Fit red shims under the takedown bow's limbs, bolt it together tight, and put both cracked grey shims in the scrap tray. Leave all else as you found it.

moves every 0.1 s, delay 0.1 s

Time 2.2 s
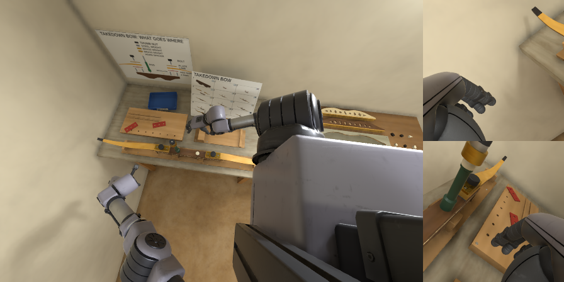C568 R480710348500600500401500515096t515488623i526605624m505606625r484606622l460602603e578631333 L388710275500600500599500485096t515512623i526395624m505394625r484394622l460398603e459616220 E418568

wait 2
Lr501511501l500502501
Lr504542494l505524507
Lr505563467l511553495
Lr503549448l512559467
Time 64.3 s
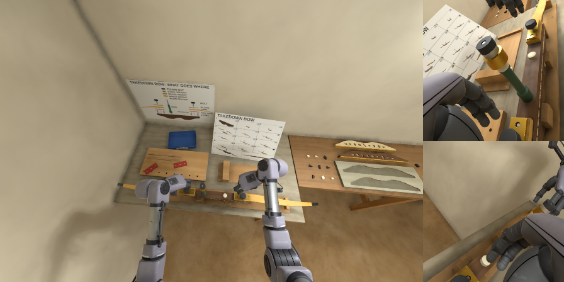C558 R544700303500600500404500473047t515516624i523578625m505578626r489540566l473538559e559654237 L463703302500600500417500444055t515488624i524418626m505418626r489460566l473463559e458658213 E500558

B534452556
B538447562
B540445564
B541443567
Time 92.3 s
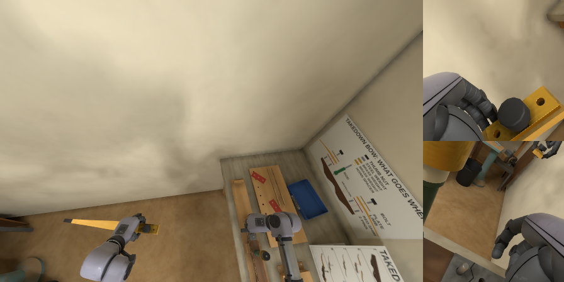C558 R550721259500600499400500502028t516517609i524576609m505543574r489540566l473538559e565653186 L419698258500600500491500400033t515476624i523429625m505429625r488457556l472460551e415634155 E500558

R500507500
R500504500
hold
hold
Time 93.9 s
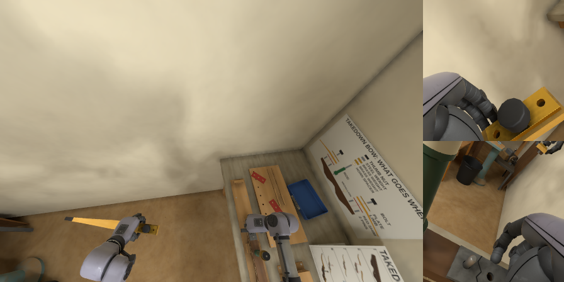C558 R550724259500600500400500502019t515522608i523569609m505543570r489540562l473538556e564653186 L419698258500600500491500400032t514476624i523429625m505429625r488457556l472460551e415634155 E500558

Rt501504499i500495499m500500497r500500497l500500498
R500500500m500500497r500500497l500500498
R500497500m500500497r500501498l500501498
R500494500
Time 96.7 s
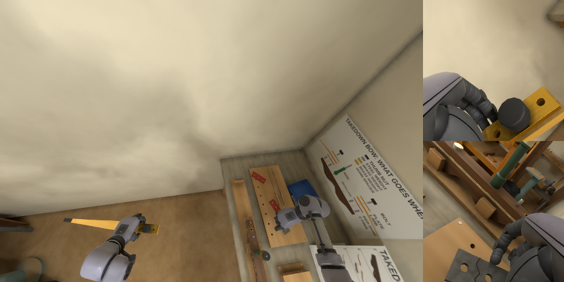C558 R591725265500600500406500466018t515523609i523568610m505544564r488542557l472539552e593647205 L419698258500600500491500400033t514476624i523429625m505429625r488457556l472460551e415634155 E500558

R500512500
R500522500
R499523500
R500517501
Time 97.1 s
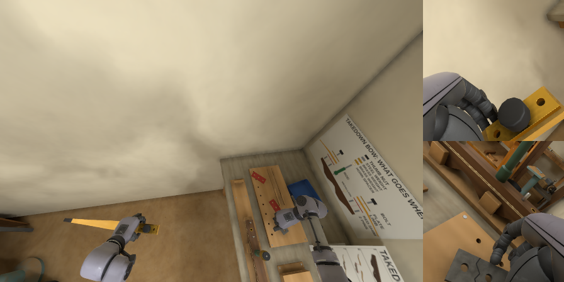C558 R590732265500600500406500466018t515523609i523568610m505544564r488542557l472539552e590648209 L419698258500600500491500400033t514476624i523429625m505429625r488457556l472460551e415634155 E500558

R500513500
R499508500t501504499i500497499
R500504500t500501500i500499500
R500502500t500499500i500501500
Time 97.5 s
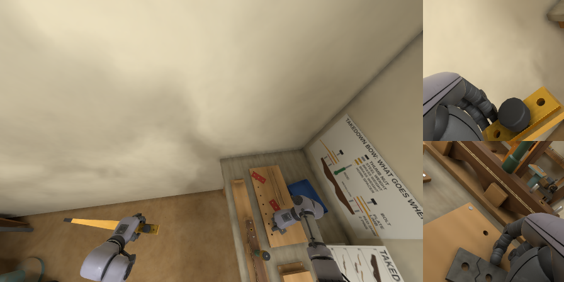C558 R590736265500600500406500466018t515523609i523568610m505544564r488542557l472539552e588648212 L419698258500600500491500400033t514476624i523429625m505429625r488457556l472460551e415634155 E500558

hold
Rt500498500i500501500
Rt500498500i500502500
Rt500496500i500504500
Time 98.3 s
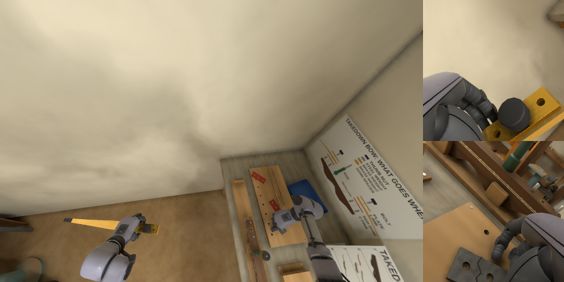C558 R590736265500600500406500466028t515516608i523575609m505543570r489541562l473538556e588648212 L419698258500600500491500400033t514476624i523429625m505429625r488457556l472460551e415634155 E500558

R500487500t501501500i500503500r500499504l500499503
R500476502i500501500
R501475510m500500501
R500479522
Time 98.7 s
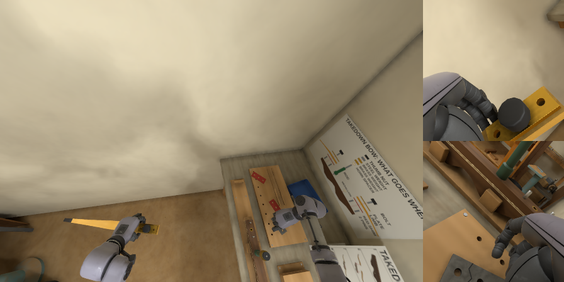C558 R591729266501600500406501466028t516517608i524577609m505543573r489540566l473537559e591647209 L419698258500600500491500400033t514476624i523429625m505429625r488457556l472460551e415634155 E500558

R499486536
R499491545
R499493551
R500493547
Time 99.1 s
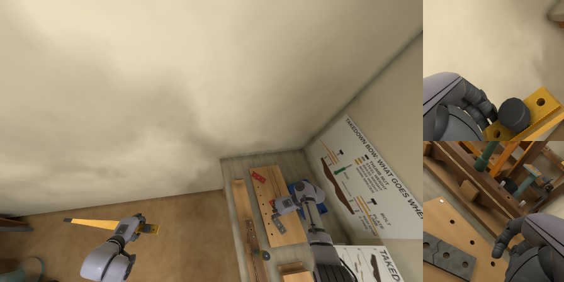C558 R590724284500600500406500466028t516517608i524576609m505543574r489540566l473537559e587646227 L419698258500600500491500400033t514476624i523429625m505429625r488457556l472460551e415634155 E500558

R500496530
R500498510
hold
hold
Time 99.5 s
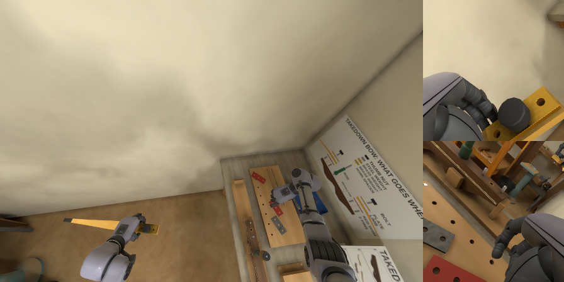C558 R590723291500600500406500466028t516517608i524576609m505543574r489540566l473537559e585643235 L419698258500600500491500400033t514476624i523429625m505429625r488457556l472460551e415634155 E500558

R501513495500501500500
R503525489
R503530485
R503525489501501500500
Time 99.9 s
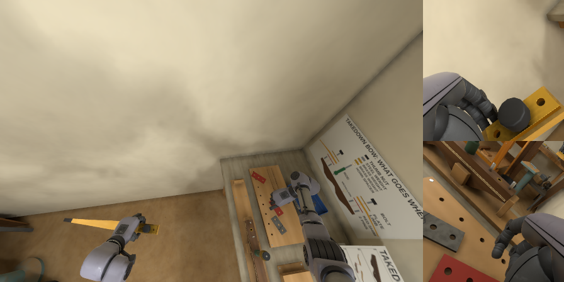C558 R591731287500600500406500467028t516517608i524576609m505543574r489540566l473537559e584643238 L419698258500600500491500400033t514476624i523429625m505429625r488457556l472460551e415634155 E500558

R502519494
R501512498
R499509498t500502501i500499500
Rt499503501i500495500
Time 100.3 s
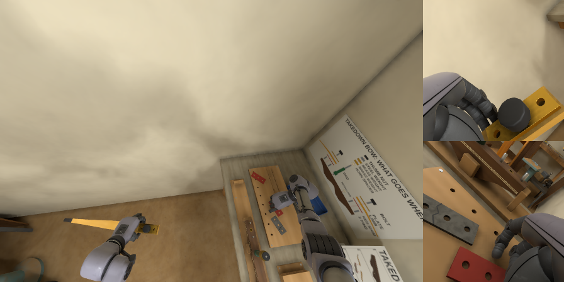C558 R593735287501600501405501468023t517521606i524576609m505543574r489540566l473537559e583642240 L420698259500600500491500400033t514476624i523429625m505429625r488457556l472460551e415634155 E500558

Rt498503502
Ri499495500 Lt504479495
R494507495i499495500
Ri500495500
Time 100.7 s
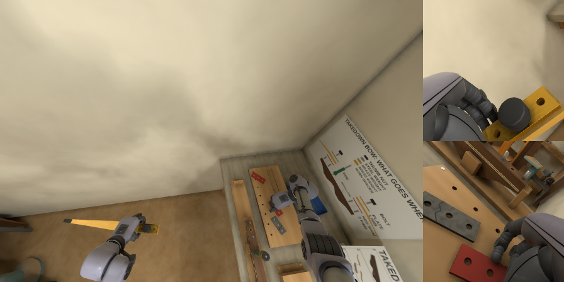C558 R593736287502600501405502468018t517524606i523570609m505543574r489540566l473537559e583642240 L420698259500600500491500400033t516476624i523429625m505429625r488457556l472460551e415634155 E500558

Rt499501503i500496501
Rt499502503i500496501 Lt501480495i500510498
Rt499503503i500496500 Lt501481495m500510496
Ri500495500 Lt500481495i500509498
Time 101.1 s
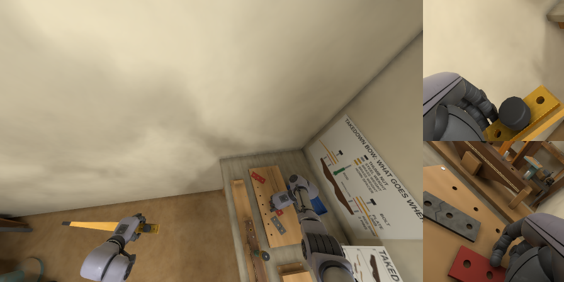C558 R593735287502600501405502468014t517525606i522564609m505543574r489540566l473537559e583641240 L420698259500600500491500400033t516477625i523429625m505429625r488457556l472460551e415634155 E500558

Rt499503503i500495500 Lt501482495i500509498
Ri500495500
Rt499503502i500495500 Lt501481495
Rt498503502i499495500 Lt501479494i500510498m500511496
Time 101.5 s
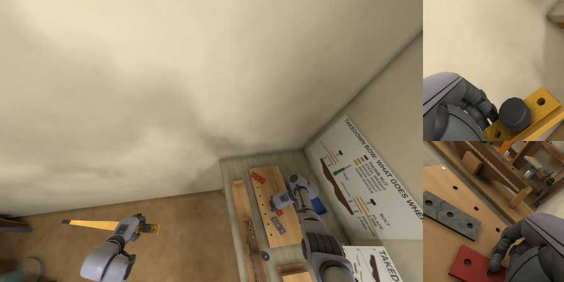C558 R594735287502600501405502468008t517527606i522558609m505543574r489540566l473537559e583641241 L420698259500600500491500400033t515477624i523429625m505429625r488457556l472460551e415634155 E500558

Rt499503502i500495500 Lt502477494i500511498
Rt499503503i500495500
Rt499503503i500495500
Rt499503503 Lt502478494i500510498
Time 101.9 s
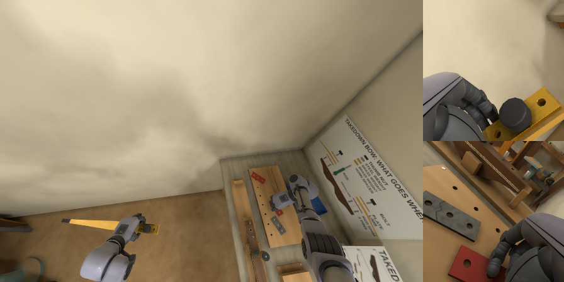C558 R594735287502600501405502468002t517530606i521551610m505543574r489540566l473537559e583641241 L420698259500600500491500400033t515477624i523429626m505429625r488457556l472460551e415634155 E500558

Rt499504503 Lt502480495
Li500509498m500510497
Rt499504503 Lt502481495
Rt499504503 Li500508498
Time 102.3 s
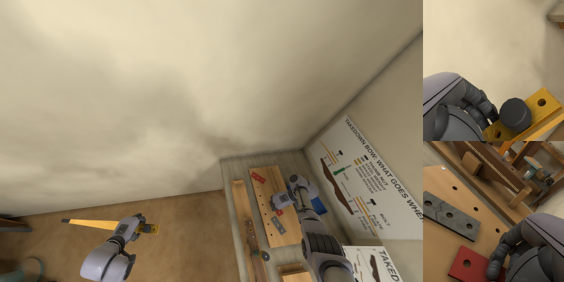C558 R593735287502600501405502468000t516532606i521550609m505543574r489540566l473537559e583641241 L420698259500600500491500400033t515477624i523429626m505429625r488457556l472460551e415634155 E500558

Rt499504503 Lt501482495i500508498
Lm500509497
Rt499504502 Lt502481495i500509498m500510496
Lt502479494i500510498m500511496
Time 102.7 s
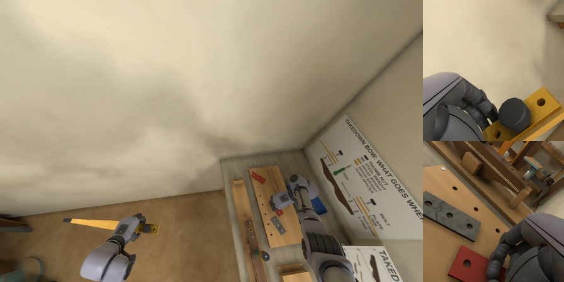C558 R594735287502600501405502468000t516534606i521550609m505543574r489540566l473537559e583641241 L420698259500600500491500400033t514477624i523429625m505429625r488457556l472460551e415634155 E500558

Lt502477494i500511498m500512496
Rt500502502 Lt502477493
Rt500503502
Rt500500502i501507501 Lt502478494i500510498m500511496
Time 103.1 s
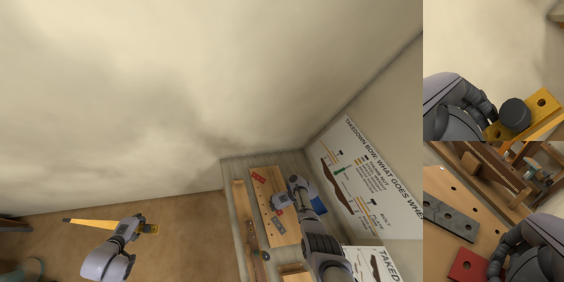C558 R593736287501600501405501468000t515538607i521549608m505543574r489540566l473537559e583641241 L420698259500600500491500400032t514476624i523429626m505429625r488457556l472460551e415634155 E500558

Rt500496502i501512501
Rt500490502i501516501 Lt502480495i500510498
Rt501485503i502518501 Li500509498m500510497
Rt501480503i502519500 Lt502481495i500509498
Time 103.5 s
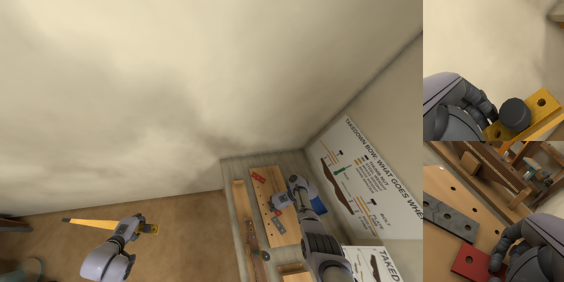C558 R592736287501600501405501468003t516535605i522564608m505543574r489540566l473537559e583641241 L419698258500600500491500400033t514477624i523429626m505429625r488457556l472460551e415634155 E500558

Rt500476503i502519500 Lt502482495
Rt500473502i502518499 Li500508498
Rt500475502i501513499 Li500508498
R503505496t500476501i500498502 Lt502481495i500509498
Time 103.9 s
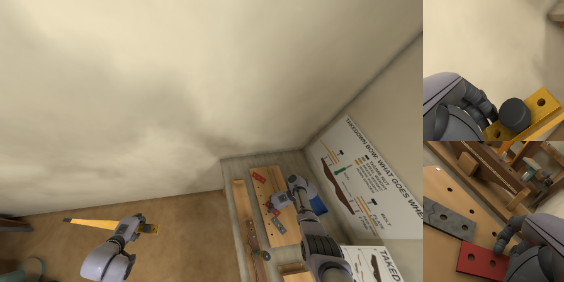C558 R590735287501600501405501468025t517525607i525586607m505543574r489540566l473537559e582643239 L419698258500600500491500400033t515477624i523429625m505429625r488457556l472460551e415634155 E500558

R505499496t499477499i499491502 Lt502478494i500510498m500512496
R507492497t499477498i499490502 Lt502476493i500511497
R507486498
R509479503t501483495 Li500511498
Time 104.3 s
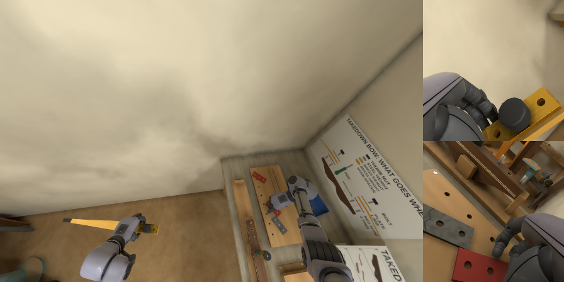C558 R591732286501600501405501468041t516504610i524577610m505543574r489540566l473537559e584644235 L419698258500600500491500400032t514476624i523429625m505429625r488457556l472460551e415634155 E500558

R499476509t500504497
R492476515t499512498 Lt503475493i500512498m500513495
R495484512t500512498 Lt503476493
Lt503477494i500511498m500512496
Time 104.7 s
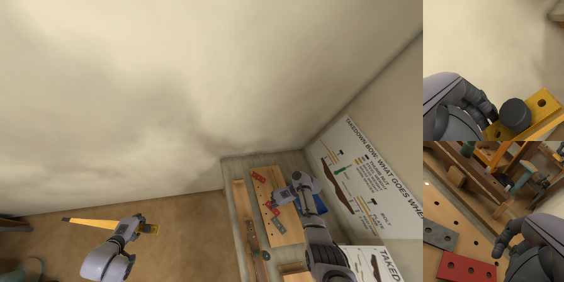C558 R590723291500600501405501468031t515513609i524576610m505543574r489540566l473537559e585644234 L419698259500600500491500400032t514476624i523429626m505429625r488457556l472460551e415634155 E500558

Lt503479494i500510497m500511496
Rt500501500 Lt502481495i500509498m500510497
R499502499500498500500 Lt502483496i500508498m500509497
R495512493500493500500 Lt502481495i500508498
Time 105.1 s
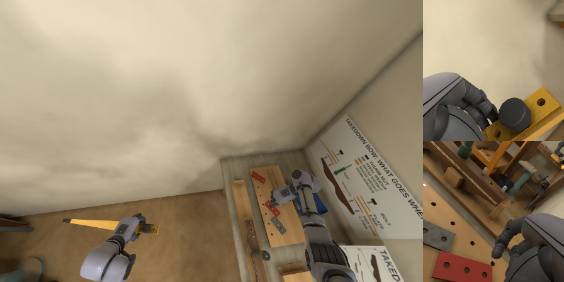C558 R590723290500600500406500467029t516516608i524576610m505543574r489540566l473537559e585644234 L419698258500600500491500400033t515477624i523429625m505429625r488457556l472460551e415634155 E500558

R491523488500488500500 Li500509498m500510496
R490528487500486500500 Lt502480495i500509498
R492526489500488500500 Lt502479494i500510498m500511496
R496520494500493500500 Lt502478494
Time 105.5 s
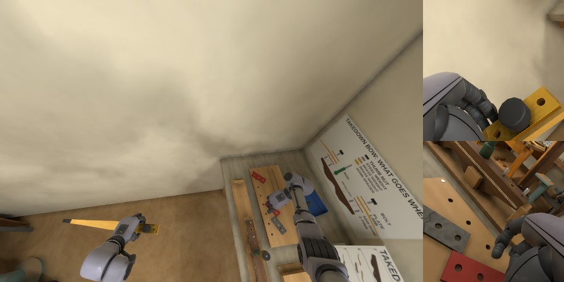C558 R586734285499600500413500450029t516516608i524576610m505543574r489540566l473537559e579643240 L419698258500600500491500400033t515477624i523429625m505429625r488457556l472460551e415634155 E500558

R498512498 Lt502477494i500511498
R500506500 Li500511498m500512496
Rt499503500i500498500 Li500511498
Rt499506500i499495500 Lt502478494i500510498m500511496
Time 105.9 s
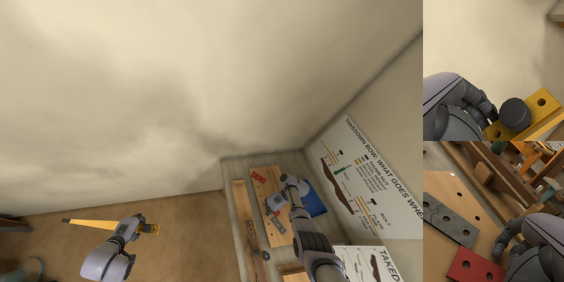C558 R586736285501600501414501449027t516517608i524576609m505543574r489540566l473537559e577643242 L419698258500600500491500400033t515476624i523429626m505429625r488457556l472460551e415634155 E500558

Lt502479495i500510498
Ri499495500 Lt502481495i500509498m500510497
Rt499504500i500495500 Li500509498
Ri500495500 Lt502482495i500508498m500509497
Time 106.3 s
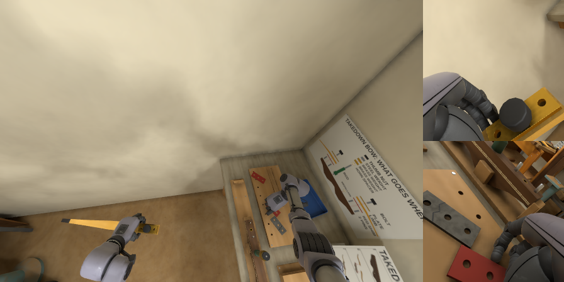C558 R587736286502600502414502449021t516521608i523570609m505543574r489540566l473537559e577643241 L419698258500600500491500400033t515477624i523429626m505429625r488457556l472460551e415634155 E500558

Rt499504500i499495500 Li500508498
Rt500502500i500500501 Li500508498
Rt500502499i500499499m500500499r500500499 Lt502480495i500510498m500511497
R498503497t501504499i500497499m500500497r500500497l500500498 Lt502477494i500511498m500512496
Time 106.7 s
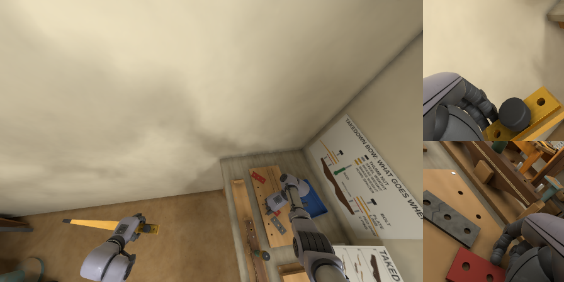C558 R587737286501600501414501449019t515522608i523567609m505543574r489540566l473537559e577642242 L419698258500600500491500400033t515477624i523429625m505429625r488457556l472460551e415634155 E500558

R498503497499500501500 Lt502476493i500512498
Rm500500497r500500497l500500497
Rm500500497r500500497 Lt502478494i500511498
Lt502480495i500510498m500511497
